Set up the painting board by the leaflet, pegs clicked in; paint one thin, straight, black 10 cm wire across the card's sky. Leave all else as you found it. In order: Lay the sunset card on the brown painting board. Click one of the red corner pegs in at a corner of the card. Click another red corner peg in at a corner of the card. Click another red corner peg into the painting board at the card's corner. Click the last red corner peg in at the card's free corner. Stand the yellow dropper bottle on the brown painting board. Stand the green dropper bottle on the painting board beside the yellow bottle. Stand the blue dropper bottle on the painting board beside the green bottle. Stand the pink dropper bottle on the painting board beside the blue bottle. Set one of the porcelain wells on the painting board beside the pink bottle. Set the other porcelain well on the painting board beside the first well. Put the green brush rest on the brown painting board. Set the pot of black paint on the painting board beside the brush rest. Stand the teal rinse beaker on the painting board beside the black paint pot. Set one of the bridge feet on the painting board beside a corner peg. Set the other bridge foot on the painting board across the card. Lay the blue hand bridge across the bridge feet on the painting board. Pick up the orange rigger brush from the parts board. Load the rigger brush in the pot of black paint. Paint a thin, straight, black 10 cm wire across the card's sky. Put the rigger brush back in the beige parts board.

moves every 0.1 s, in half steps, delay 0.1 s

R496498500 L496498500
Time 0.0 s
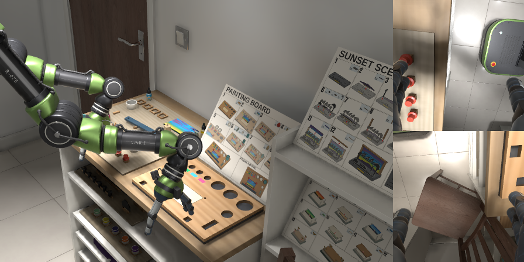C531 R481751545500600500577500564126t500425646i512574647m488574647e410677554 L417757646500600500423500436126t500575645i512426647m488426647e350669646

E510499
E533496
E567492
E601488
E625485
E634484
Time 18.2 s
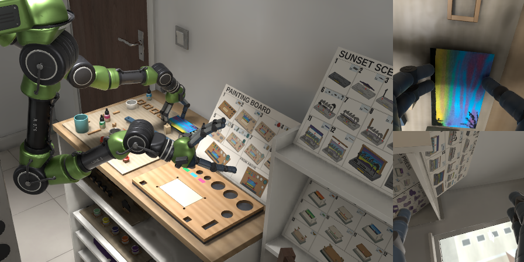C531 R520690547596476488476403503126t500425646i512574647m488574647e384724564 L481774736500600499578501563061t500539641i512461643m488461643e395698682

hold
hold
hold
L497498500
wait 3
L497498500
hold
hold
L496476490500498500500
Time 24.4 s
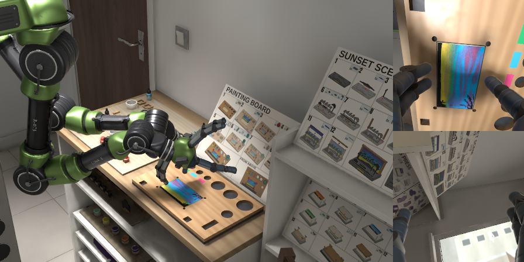C531 R520691547596476488476403503126t500425646i512574647m488574647e384724564 L483764619500600500578500562071t500545645i512456647m488456647e386711633

L497498500
hold
Lt500502500i500498500m500498500
Lt500509502i500491502m500491502
Lt500516502i500484502m500484502
Lt500522501i500476500m500476500
Lt500520499i500482499m500482499
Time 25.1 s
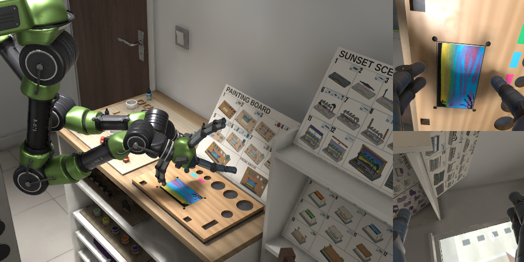C531 R520691547596476488476403503126t500425646i512574647m488574647e384724564 L483764619500600500578500562103t500561648i512441649m488441649e386711633

Lt500515498i500485498m500485498
hold
Lt500503499m500496499
hold
L490498507t500491500i500509500m500508500
L478498518t500488500i500512500m500512500
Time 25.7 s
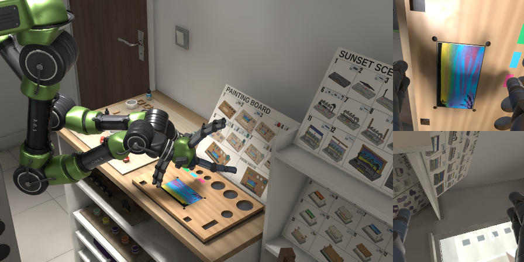C531 R520691547596476488476403503126t500425646i512574647m488574647e384724564 L483764619500600500578500562126t500573646i512428647m488428647e386711633

L466498531499502501500t500489500i500511500m500511500
L459498538t500490499i500510499m500510499
L456498544499502501500t500489499i500510499m500510499
L455498545499502501500t500489500i500510500m500511500
L453500544t500488500i500512500m500512500
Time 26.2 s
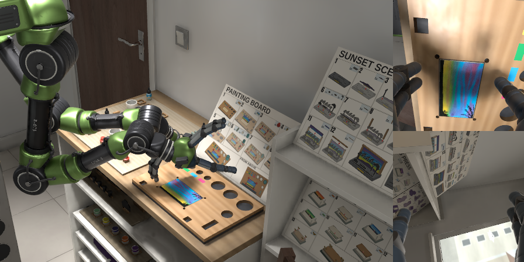C531 R520691547596476488476403503126t500425646i512574647m488574647e384724564 L476764627500600499579501561091t500555645i512446647m488446646e379716637

L453500544498502504500t500488500i500512500m500512500
L453500544t500488500i500512500m500512500
L456498544t500488500i500512500m500512500
L453498544499502501500t500488500i500512500m500512500
L453498544499502501500t500488500i500512500m500512500
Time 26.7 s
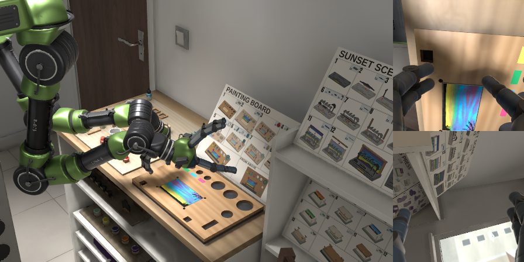C531 R520691547596476488476403503126t500425646i512574647m488574647e384724564 L467764635498600498580503560056t500537646i512464647m488464647e370720641

L453498544t500488500i500512500m500512500
L453500544t500498500i500501500m500501500
L455500542499500501500t500495499i500504499m500504499
L455500545497500503500t500496500i500504500m500504500
L453498544t500495500
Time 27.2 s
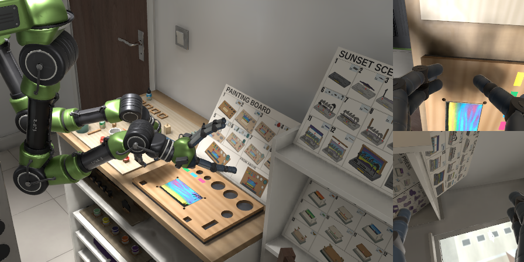C531 R520691547596476488476403503126t500425646i512574647m488574647e384724564 L459764644497600497580504560036t500526645i512473646m488473646e362723645

L453498544498500504500i500504500m500504500
L453498544t500497500m500502500
L455498545t500495499i500503499m500503499
L455500542499498501500t500498500i500501500m500501500
L453500544t500501500i500501500
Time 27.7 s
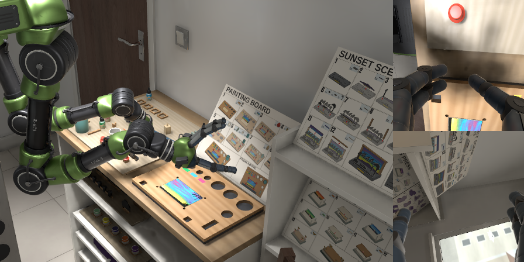C531 R520691547596476488476403503126t500425646i512574647m488574647e384724564 L450764653495600496580506560026t500521645i512478646m488478646e354725647

L455500542499498501500
L453502544500498503500
L456504544500496503500
L455508542
L459514538499498501500
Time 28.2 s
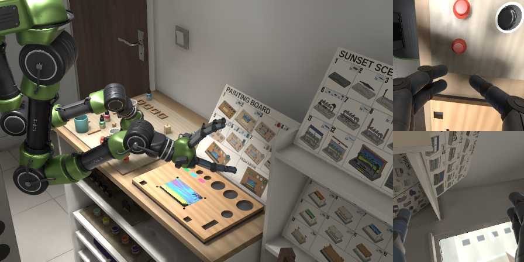C531 R520691547596476488476403503126t500425646i512574647m488574647e384724564 L441765661494600495578508561028t500523645i512478646m488478646e347726648

L464522531
L474522525499500501500
L483516514
hold
hold
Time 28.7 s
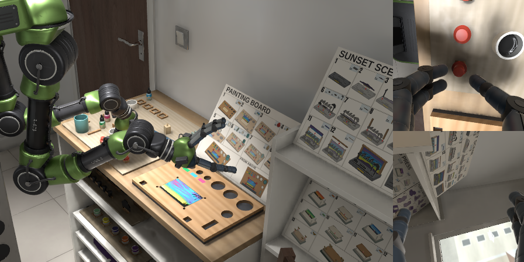C531 R520691547596476488476403503126t500425646i512574647m488574647e384724564 L436768666493600494578509561028t500523645i512478646m488478646e342726648

hold
hold
L500516497
L499534496500498500500t500496500i500503500m500504500
L499540496t500495500i500504500
L497534497i500504500m500505500
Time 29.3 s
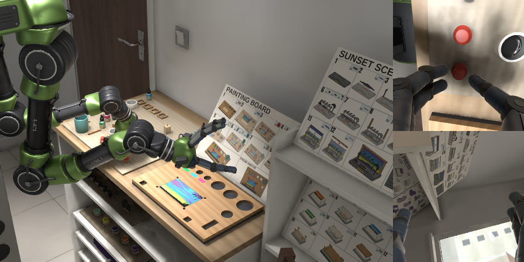C531 R520691547596476488476403503126t500425646i512574647m488574647e384724564 L437772666493600494578509562023t500520645i512480646m488480646e342726648

L499520499500500500500t500495500i500504500m500505500
Lt500495500i500504500m500505500
Lt500495500i500504500m500505500
Lt500498500i500504500m500505500
Lt500501500i500504500m500505500
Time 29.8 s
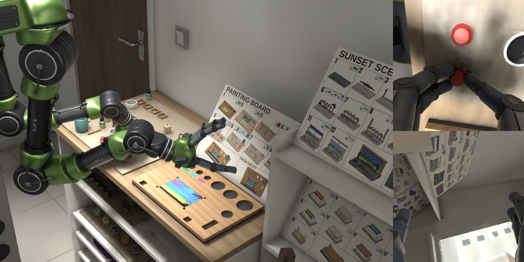C531 R520691547596476488476403503126t500425646i512574647m488574647e384724564 L437775666493600494578509562012t500515646i512485646m488487647e342726648

L496500498i500504500m500502500
Li500505500m500499500
Lt500498500i500500499m500501500
Lt500493497i500503498m500505498
Lt500489496i500506497m500509497
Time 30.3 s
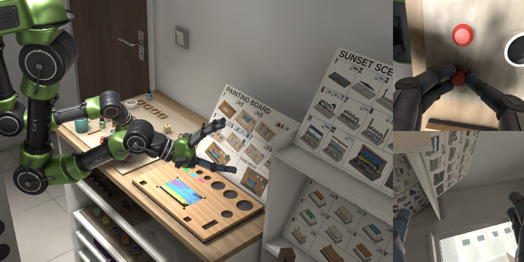C531 R520691547596476488476403503126t500425646i512574647m488574647e384724564 L437775666493600494578509562011t500516646i512487646m488488647e342726648

L497492500m500508497
L497476500
L502460496
L509444492
L530442480t500492497
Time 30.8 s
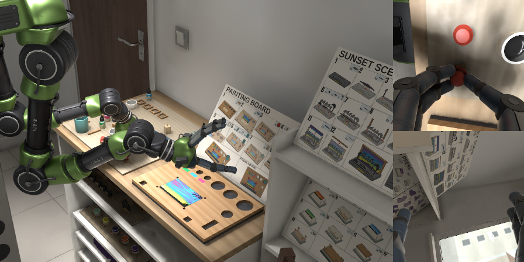C531 R520691547596476488476403503126t500425646i512574647m488574647e384724564 L437770665493600494578509562010t500514645i512487646m488488647e342726648

L561450462500502500500
L588464445
L608480431500504500500
L618490427500504500500
L621494425
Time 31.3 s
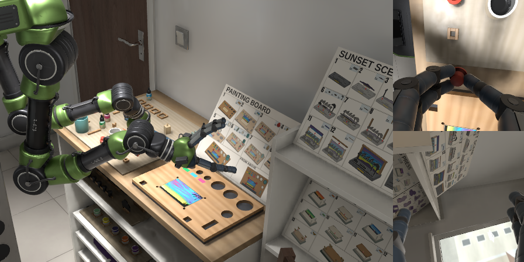C531 R520691547596476488476403503126t500425646i512574647m488574647e384724564 L453764655492600494579510561010t500514645i512487646m488488647e359724647

L623496423t500491496i500508497m500509496
L621498422t500489496i500509497m500510496
L617504426499498499500t500488495i500510496m500511495
L610512430
L588522445499496499500
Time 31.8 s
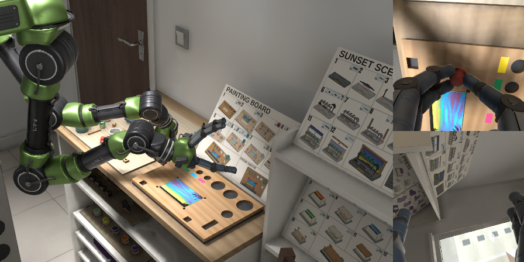C531 R520691547596476488476403503126t500425646i512574647m488574647e384724564 L478764640492599494579510561009t500513644i512487647m488488647e383715642

L558532462
L529532481
L510522490500498497500
hold
hold
